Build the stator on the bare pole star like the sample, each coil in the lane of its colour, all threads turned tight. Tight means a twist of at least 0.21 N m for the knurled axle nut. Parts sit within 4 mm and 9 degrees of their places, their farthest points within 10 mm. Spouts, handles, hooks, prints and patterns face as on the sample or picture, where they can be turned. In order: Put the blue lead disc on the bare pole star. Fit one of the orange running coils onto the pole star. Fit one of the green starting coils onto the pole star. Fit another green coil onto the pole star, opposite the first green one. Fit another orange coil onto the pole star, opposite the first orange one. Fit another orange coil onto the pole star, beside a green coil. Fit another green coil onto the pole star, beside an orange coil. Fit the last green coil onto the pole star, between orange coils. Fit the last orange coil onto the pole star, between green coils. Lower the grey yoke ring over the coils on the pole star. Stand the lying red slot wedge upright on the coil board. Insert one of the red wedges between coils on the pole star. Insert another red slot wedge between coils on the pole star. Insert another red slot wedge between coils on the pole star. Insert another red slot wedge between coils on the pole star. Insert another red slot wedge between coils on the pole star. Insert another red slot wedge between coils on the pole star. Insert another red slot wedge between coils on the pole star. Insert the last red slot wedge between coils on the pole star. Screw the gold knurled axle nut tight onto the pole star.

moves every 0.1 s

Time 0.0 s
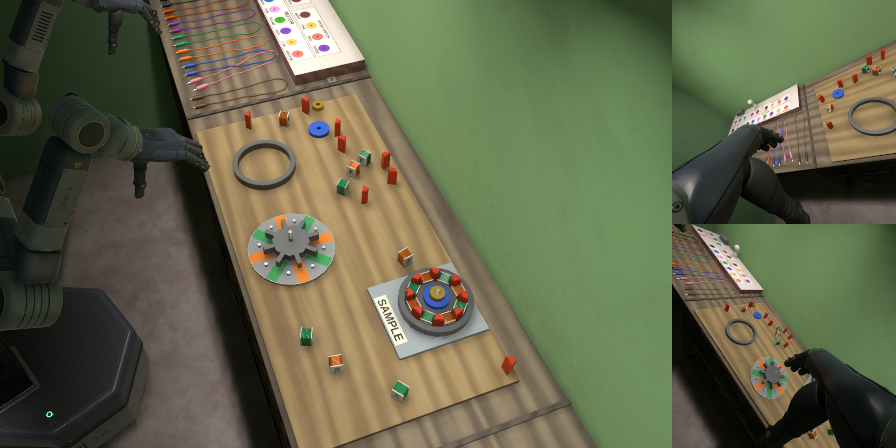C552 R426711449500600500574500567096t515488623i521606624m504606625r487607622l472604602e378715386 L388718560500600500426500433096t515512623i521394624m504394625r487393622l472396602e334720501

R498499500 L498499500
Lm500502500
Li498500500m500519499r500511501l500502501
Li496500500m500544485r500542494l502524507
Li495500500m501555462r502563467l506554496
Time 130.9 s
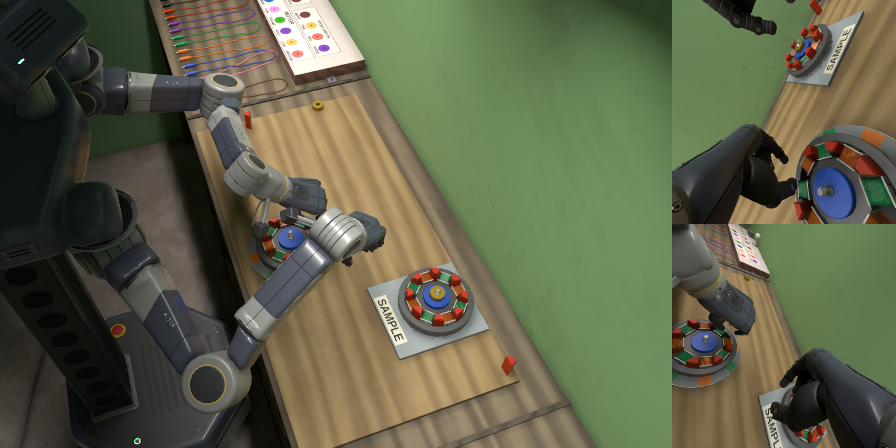C552 R511750434499600501542499591012t515528624i515567625m507543574r490540566l479539560e454735362 L487773479502594533400501501012t515472624i515434626m507457570r490459563l479461556e436738537

L477495556497500500500m499500502r500500502l500500502e472508553
L477497556497500501500m499500502r500500502e466509550
L476497555497500501500m500500502e459509549
L476496555497500500500m500500502l501500501e453508546
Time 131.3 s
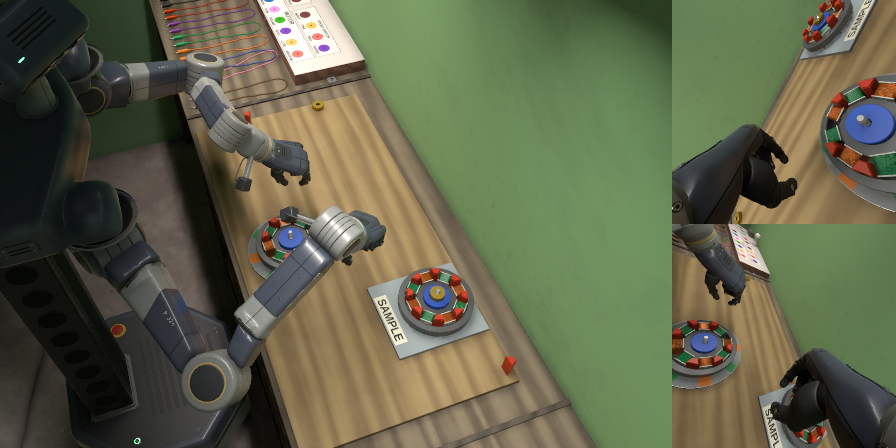C552 R511750434499600501542500591012t515528624i515567625m507543574r490540566l479539560e454735362 L477772503502596528400501501012t515472624i515434626m506457573r490460565l478461558e421742560

L477497555496500501500e448507541
L477497556496500501500l500500501e442507536
L477497556496499501500e438507530
L476497556496499501500e436506522
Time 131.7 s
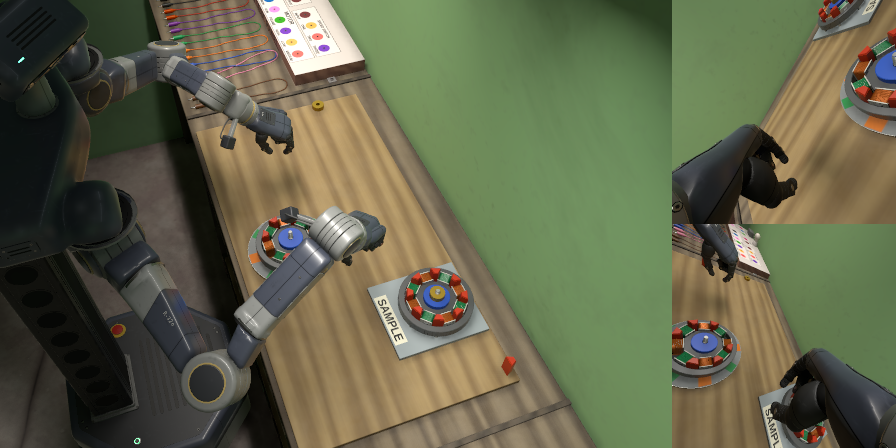C552 R511750435499600501542500591012t515528624i515567625m507543574r490540566l479539560e454735362 L467771527501598522400501501012t515472624i515434626m506457574r490460566l479461559e395745576

L476496556496500500500e435505514
L477496555496500500500e437504508
L477497556496499501500e442503502
L477497556496499501500e448502498
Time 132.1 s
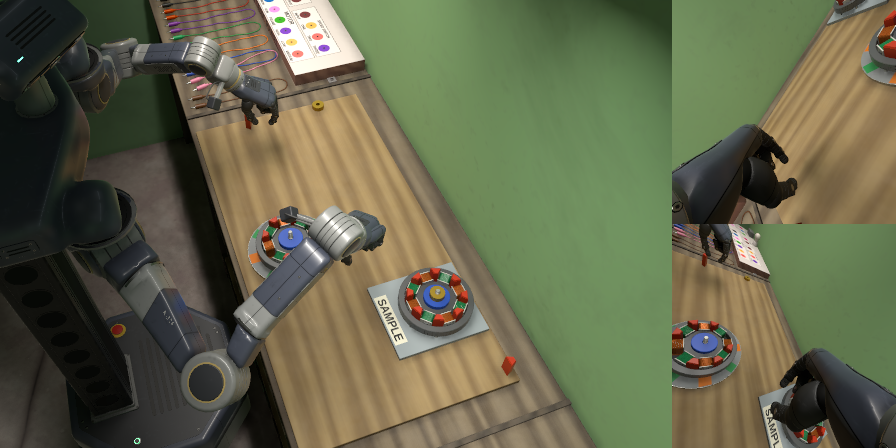C552 R511750435499600501542500591012t515528624i515567625m507543574r490540566l479539560e454735362 L456769552500599515400500500012t515472624i515434626m506457574r490460566l478461559e366747580

L477496555496500500500e455501494
L477496556496500500500e463500493
L477497555496500500500e471498494
L477497555496500501500e478496496
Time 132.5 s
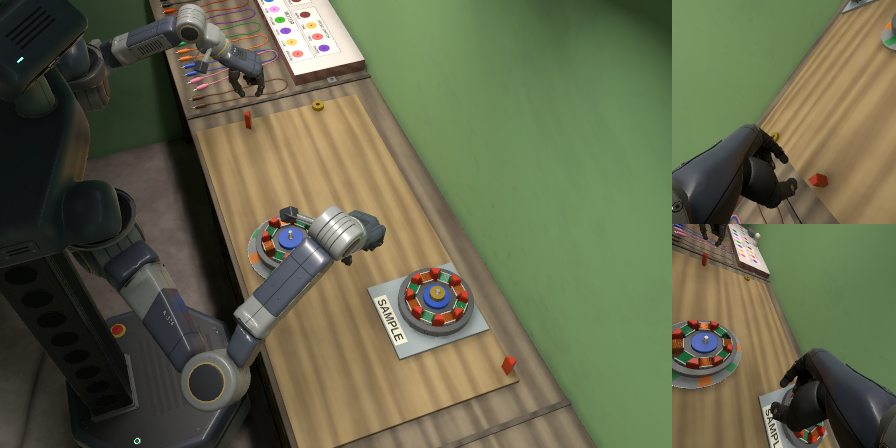C552 R511750435500600501542500591012t515528624i515567625m507543574r490540566l479539560e454735362 L447768573500600509400500500012t515472624i515434626m506457574r490460566l478461559e349747577

L477497555497500501500e485495497
L477497554497500500500e490494499
L476497554497500500500e494492502
L477496554497500500500e499490505
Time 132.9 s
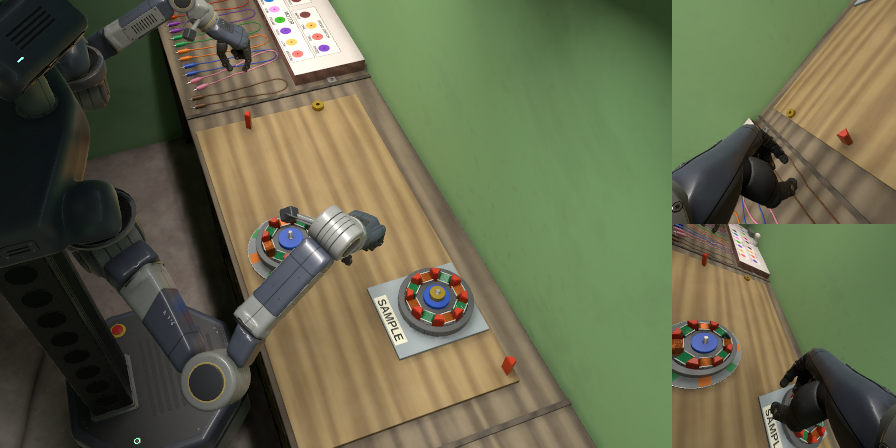C552 R511750435500600501542500591012t515528624i515567625m507543574r490540566l479539560e454735362 L436767601500600503400500500012t515472624i515434626m506457574r490460566l478461559e343745576

L479496551498500500500e503489506
L483498539499500501500e504489506
L488499525
L494498512500500500500
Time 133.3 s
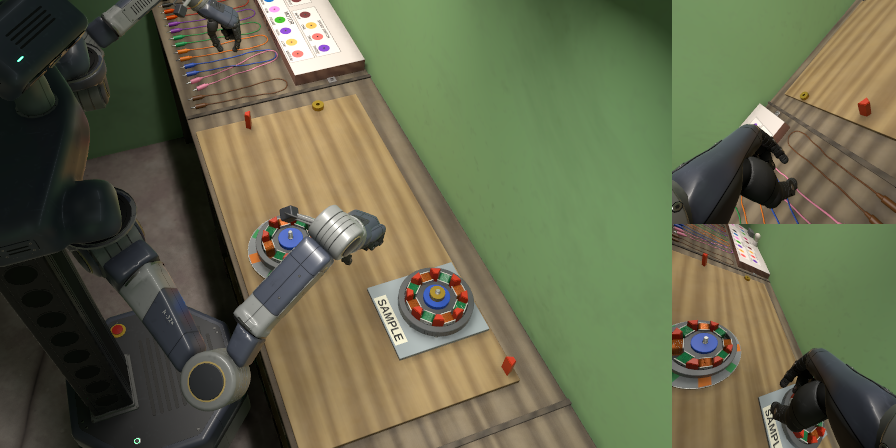C552 R511750435500600501542500591012t515528624i515567625m507543574r490540566l479539560e454735362 L428766619499600500400499500012t515472624i515434626m506457574r490460566l478461559e344740579

hold
hold
hold
hold
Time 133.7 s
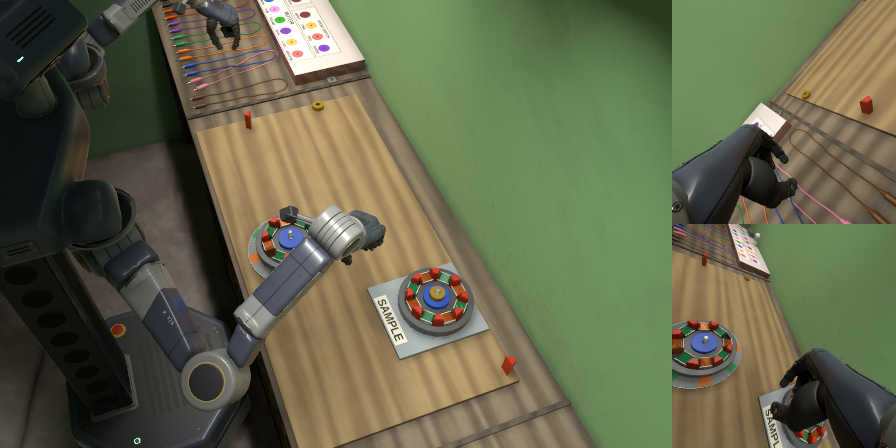C552 R511750435500600501542500591012t515528624i515567625m507543574r490540566l479539560e454735362 L428766619500600500400500500012t515472624i515434626m506457574r490460566l478461559e345740579

hold
L500500499
hold
L500500498
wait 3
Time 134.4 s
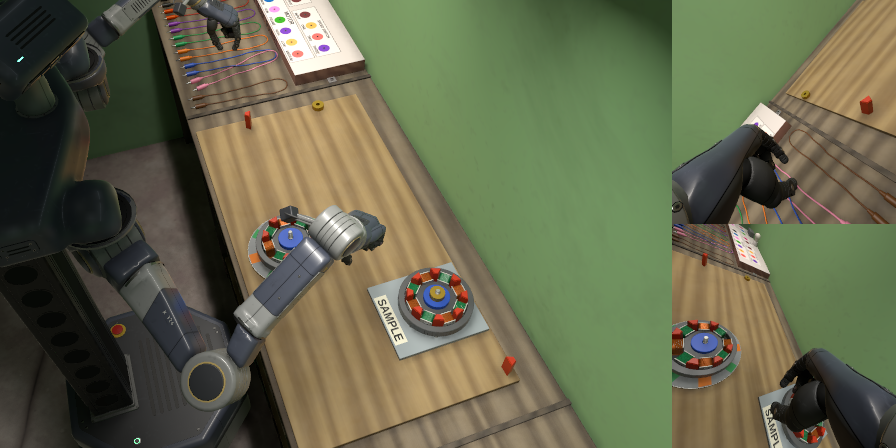C552 R511750435500600501542500591012t515528624i515567625m507543574r490540566l479539560e454735362 L428766619500600500400500500012t515472624i515434626m506457574r490460566l478461559e345740579

B500497500
B500487500
B499473500
B499459500
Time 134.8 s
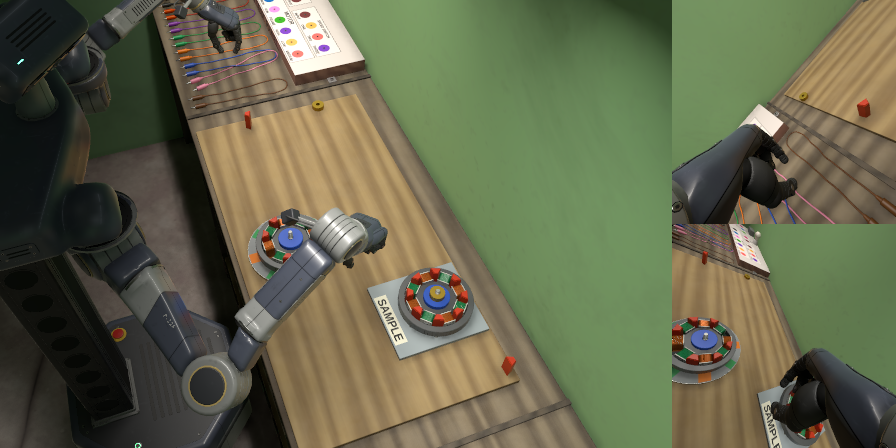C552 R512749431500600500542500591012t515528624i515567625m507543574r490540566l479539560e456735356 L430767615500600499400500500012t515472624i515434626m506457574r490460566l478461559e347740573

B499449500
L500497496 B498444500
B498442500
B498444500
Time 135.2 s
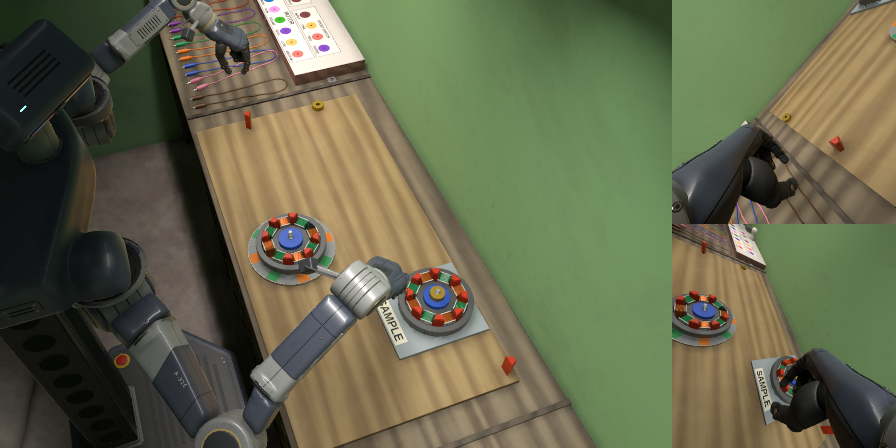C552 R520750406499600501542500591012t515528624i515567625m507543574r490540566l479539560e464735333 L438766590500600500400500500012t515472624i515434626m506457574r490460566l478461559e354740550

B499449500
B499458500
B499470500
B499484500
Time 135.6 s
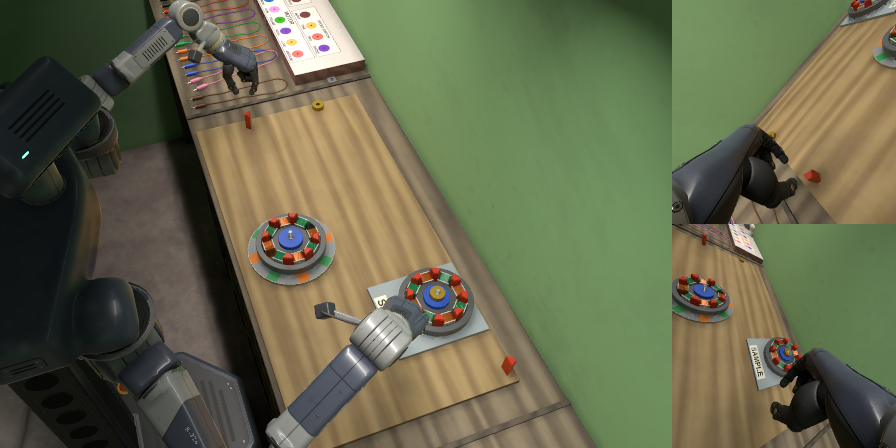C552 R527750387499600501542499591012t515528624i515566625m507543574r490540566l479539560e470735315 L444765571499600500400499500012t515472624i515434626m506457574r490460566l478461559e360740532

hold
hold
hold
hold
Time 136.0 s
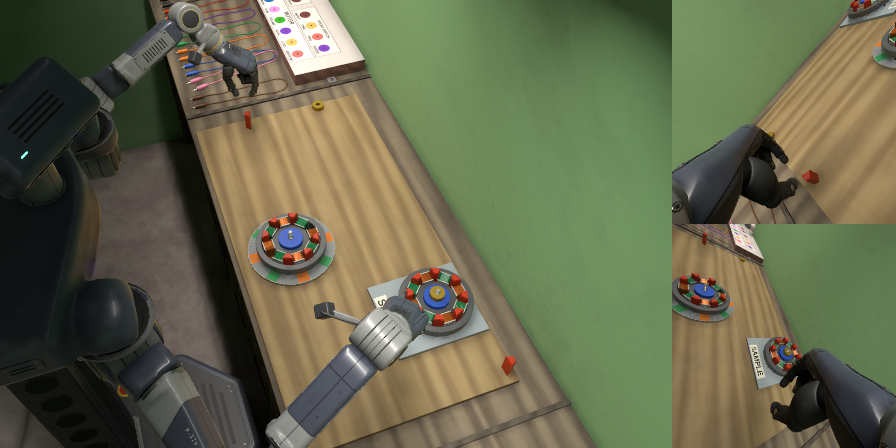C552 R526749388500600500542500591012t515528624i515566625m507543574r490540566l479539560e470735314 L444766572500600499400500500012t515472624i515434626m506457574r490460566l478461559e360741531

hold
hold
hold
hold
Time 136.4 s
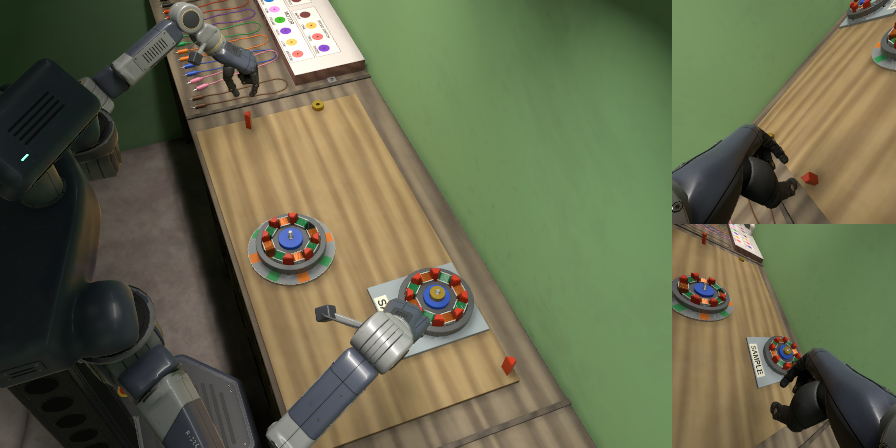C552 R526750387499600501542500591012t515528624i515566625m507543574r490540566l479539560e470735314 L444766571500600500400500500012t515472624i515434626m506457574r490460566l478461559e361740531

R509504501500503499500 L499509500
R522509502499508498500 L499518500
R537515504498513498500 L499522500
R550520506498517496500e517497517 L499520500
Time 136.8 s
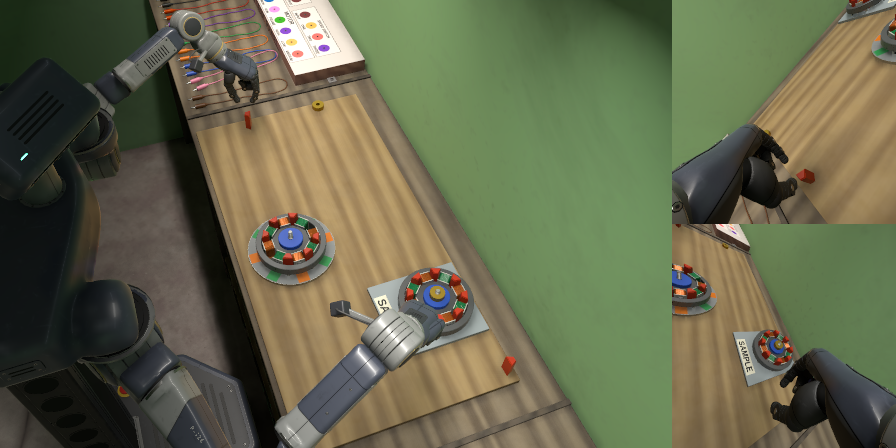C552 R536754388501600499552500585012t515528624i515566625m507543574r490540566l479539560e473735317 L444772571500600500400500500012t515472624i515434626m506457574r490460566l478461559e361744529

R556523507497519495500e520495521 L499511500
R558524507496520496500e522495526 L499503499
R558524507496520496500e524495532
R558523507496520495500e524493536
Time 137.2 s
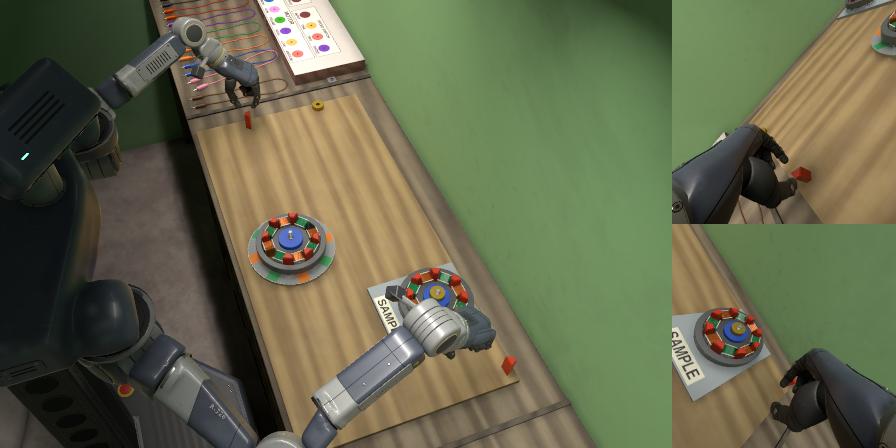C552 R562765391505600493575501566012t515528624i515566625m507543574r490540566l479539560e483733329 L444776571500600500400500500012t515472624i515434626m506457574r490460566l478461559e361746529

R558523507496520495500e525492544
R555522507496519496500e524490551
R543517506497515497500
R528509503498510497500
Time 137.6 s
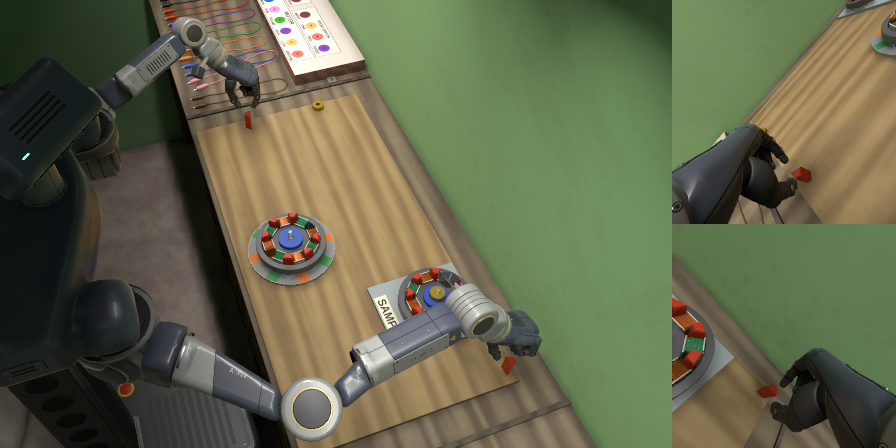C552 R585774394506599485590501544012t515528624i515566625m507543574r490540566l479539560e492729349 L444776572500600500400500500012t515472624i515434626m506457574r490460566l478461559e360746529

R513504500499505498500
R503500499
hold
L499499499
